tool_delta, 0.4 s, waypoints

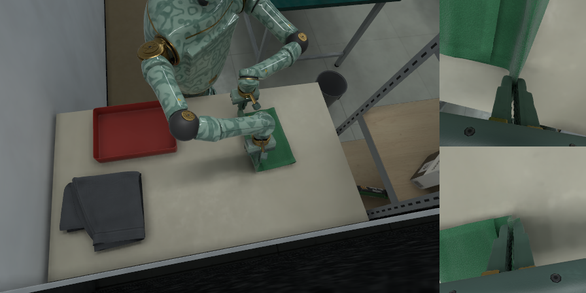R 214 1013 352, 8 94 -32, -97 0 -25, 5. L 156 1016 602, 1 100 0, -97 1 -25, 5. Base. Camera 1136, 5 93 37, 100 -6 0

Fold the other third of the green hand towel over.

R500448503500500500501 L501448504500500500501 B500500500
